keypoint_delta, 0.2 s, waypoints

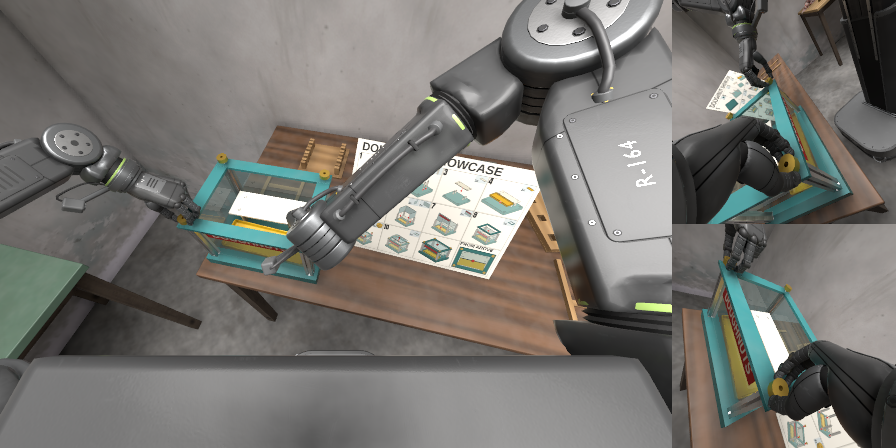R -68 457 239, 0 100 -1, -40 0 92, 18, tips 12 24 104, 21 54 105, 5 55 105, -8 34 49, -18 34 44. L -331 460 295, 0 100 0, -100 0 5, 18, tips 13 -23 105, 20 -53 106, 5 -54 104, -8 -34 50, -18 -33 45. Base. Head 0 58. Camera 667, 0 85 52, 100 0 0

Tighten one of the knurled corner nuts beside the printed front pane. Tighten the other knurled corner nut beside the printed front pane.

R500500499493499514506499488t503513496i498494498m500493497r500501498l500501499 L501499500515500503484500494t501485496i498510497m500504498r500500498l500499498 B500500500
